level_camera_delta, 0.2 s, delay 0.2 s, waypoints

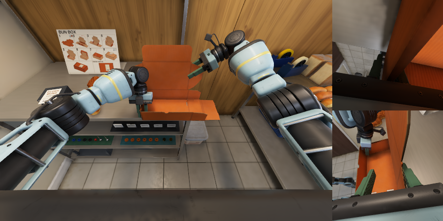R 116 297 499, -80 60 -1, 0 2 100, 60. L -124 468 363, 0 91 -41, 100 -1 -1, 24. Base. Head 0 50. Camera 1315, 0 76 64, 100 0 0

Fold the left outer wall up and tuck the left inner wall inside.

R500501502500500500500 L492514496493499509506 B500500500 E501500
